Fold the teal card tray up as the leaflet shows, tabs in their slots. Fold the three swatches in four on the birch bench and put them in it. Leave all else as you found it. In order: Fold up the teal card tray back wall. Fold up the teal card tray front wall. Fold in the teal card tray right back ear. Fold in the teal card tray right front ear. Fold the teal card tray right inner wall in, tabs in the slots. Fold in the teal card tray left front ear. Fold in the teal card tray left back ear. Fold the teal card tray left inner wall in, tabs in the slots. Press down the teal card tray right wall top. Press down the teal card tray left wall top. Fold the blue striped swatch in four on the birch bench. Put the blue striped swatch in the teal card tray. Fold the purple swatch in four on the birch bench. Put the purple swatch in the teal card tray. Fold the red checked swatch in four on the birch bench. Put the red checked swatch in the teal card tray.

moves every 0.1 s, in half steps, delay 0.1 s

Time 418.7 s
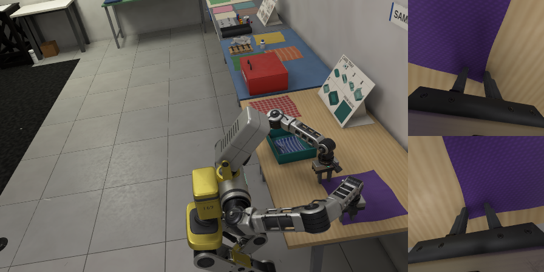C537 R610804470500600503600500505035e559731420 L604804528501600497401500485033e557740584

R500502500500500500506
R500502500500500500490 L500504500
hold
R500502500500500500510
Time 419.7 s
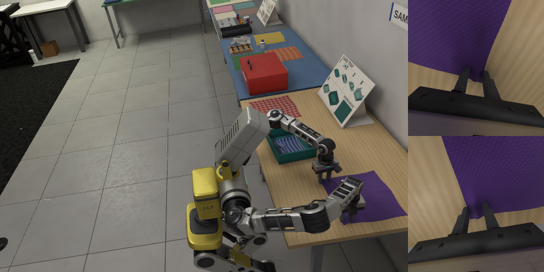C537 R609804470500600503600500505030e559731420 L604804528501600497401501485030e557740584

hold
hold
hold
R501502498500500500495 L500504500499500502495
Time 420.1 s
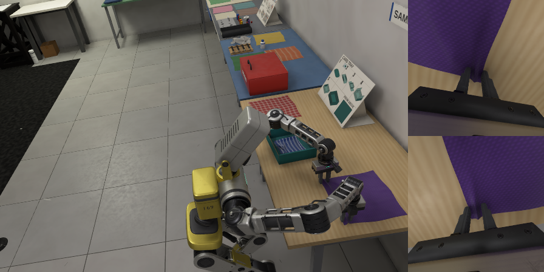C537 R609804470500600504600500505024e559731420 L604804528501600497401501485025e557740584

hold
hold
hold
R500502500500500500494 L500504500500500500493
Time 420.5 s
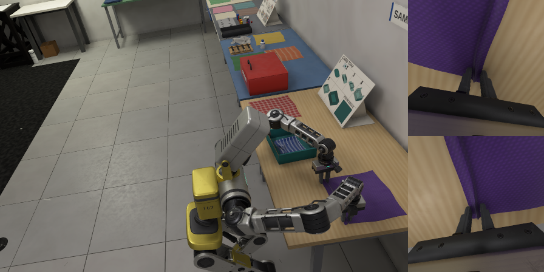C537 R609804470500600504600500505019e559731420 L604804528501600496401500485020e557740585

hold
hold
hold
R500502500500500500493 L500504500502500501494
R500502500500500500493 L500504500502500501494
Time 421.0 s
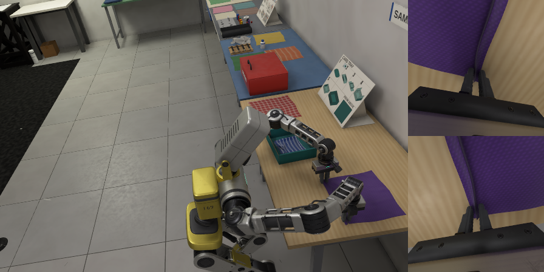C537 R609804470500600504600500505003e559731420 L604804528501600497401500485004e557740584

R500502500500500500495 L500504500500500500495
hold
hold
hold
R500488500500494500500 L496490502499506502500
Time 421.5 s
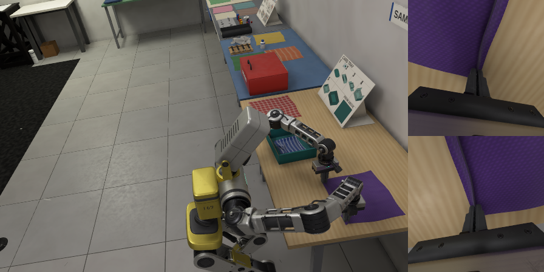C537 R609804470500600504600500505002e559731420 L604804528501600497401501485002e557740584

R497472500500490500500 L493476502499510502500
R492454501500494500500 L489458501500508500500
R486446502 L486446502
R482444503 L482442503
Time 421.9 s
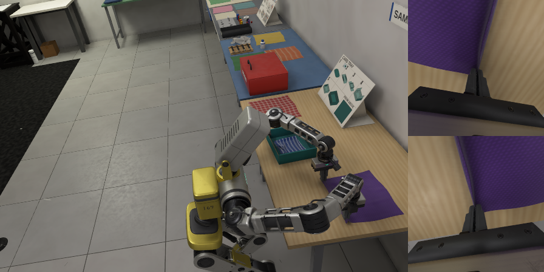C537 R608797470500600504600500510002e556727419 L602797529501600496400500490002e555737586

R479444504 L479444504
R475446506 L476446504
R475446506e480468499 L475446506
R475446506 L474446507
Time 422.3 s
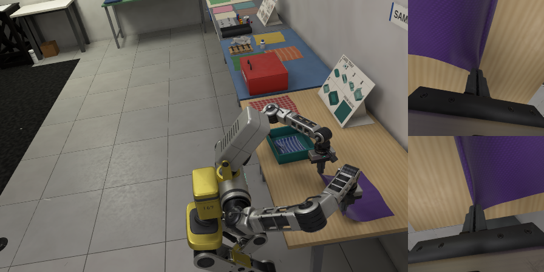C537 R603785471500600504600499510002e552721417 L597785529501600496400500490002e552731588

R472448506 L472448506
R472448506 L472448506e481470508
R473448504 L475446506
R472446506 L474448507
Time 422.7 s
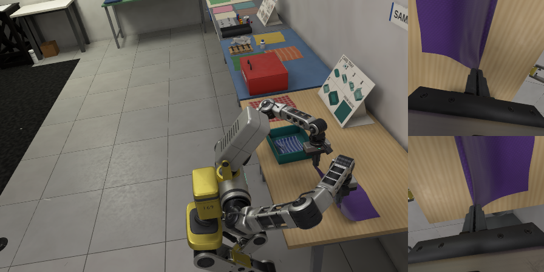C537 R597773472500600504600500510002e548716417 L591773531501600497401500490002e547725590

R472448506 L472448506
R472448506 L471448508
R473448504 L472448506
R471448505 L471448505
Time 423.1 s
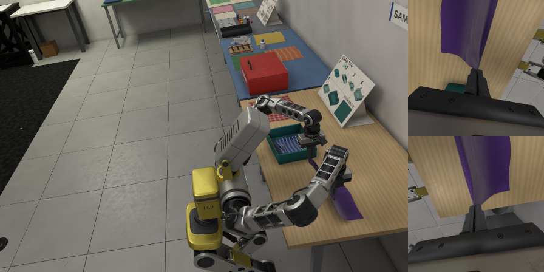C537 R591761473500600504600500510002e544712416 L585761532501600496401500490002e544720592

R471450505e478476505 L471448505
R471448505 L472448506
R473446504 L472448506
R473448504 L473448504e480474497
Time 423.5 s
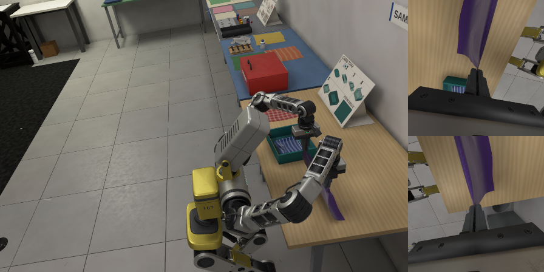C537 R585749474500600504600500510002e540707417 L579750533501600496401500490002e540716592

R472450503 L472448503e477472497
R468450502 L469450504e470466496
R466454504 L466454504e468466498
R470466502 L469466504e477478500
